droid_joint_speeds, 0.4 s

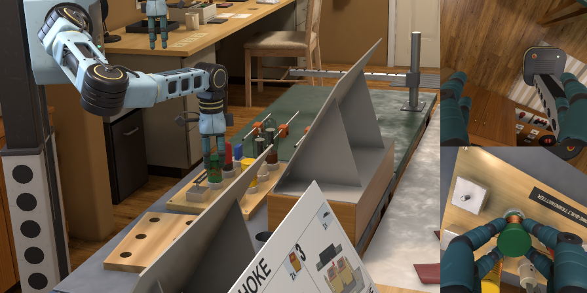R joints 50 63 -65 113 -111 85 135, 429 -251 91, 0 0 -100, -3 100 0, 17, tips 20 -16 131, 19 18 131, -19 17 131, -19 -15 131. L joints 89 106 -68 146 -73 101 -47, 273 342 285, 0 0 -100, 1 -100 0, 112, tips 19 66 131, 19 -66 131, -19 -66 131, -19 66 131. Torso joints 759. Base. Camera 436 -1952 754, 1 94 -34, 100 -2 -5

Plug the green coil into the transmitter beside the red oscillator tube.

[0.05, 0.03, 0.05, 0.06, 0.07, 0.08, 0.02, 0.62, -0.002, -0.024, 0.000, 0.000, 0.028, 0.001, 0.000, 0.025, 0.000, 0.000, -0.025, 0.000, 0.00, 0.00, 0.00, 0.00, 0.00, 0.00, 0.00, 0.00, 0.000, 0.000, 0.000, 0.000, 0.000, 0.000, 0.000, 0.000, 0.000, 0.000, 0.000, 0.000, 0.000, 0.000, 0.000, 0.000]
